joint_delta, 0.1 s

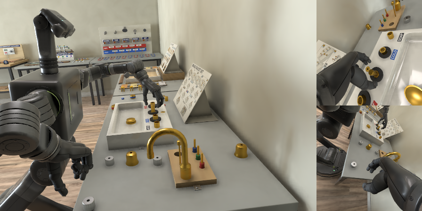R joints 103 125 -77 124 131 -92 -62, 176 -422 178, 1 1 -100, 39 92 1, 42, tips 15 18 124, 24 76 125, 6 76 125, -10 40 66, -22 39 60. L joints 82 77 -69 125 85 -62 11, 417 254 127, -1 0 -100, -79 61 0, 64, tips 15 -8 124, 24 -86 126, 6 -87 125, -10 -41 66, -21 -39 59. Torso joints 239. Base. Camera 361 -895 519, 7 94 -33, 99 -10 -6

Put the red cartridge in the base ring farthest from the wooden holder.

R500499500499500500500499t500500500i500499500m500500500r500500500l500500500 L541445513488510450530499t500498500i500501500m500502500r500500500l500500501
